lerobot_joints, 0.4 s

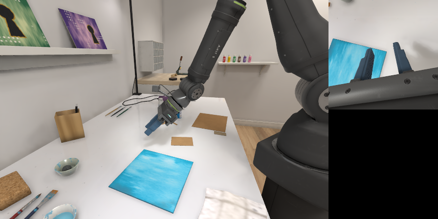R joints 61 36 120 124 29 28, 336 -383 842, 64 -32 -70, -46 -89 -1, 40. Camera 550 113 1116, -47 -81 -34, -86 50 -1
{"j1.pos": 61.0, "j2.pos": 36.3, "j3.pos": 120.3, "j4.pos": 123.6, "j5.pos": 29.0, "j6.pos": 28.1, "grip.pos": 36}

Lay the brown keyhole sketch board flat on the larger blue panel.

{"j1.pos": 73.3, "j2.pos": 35.4, "j3.pos": 128.7, "j4.pos": 125.9, "j5.pos": 33.6, "j6.pos": 18.3, "grip.pos": 36}
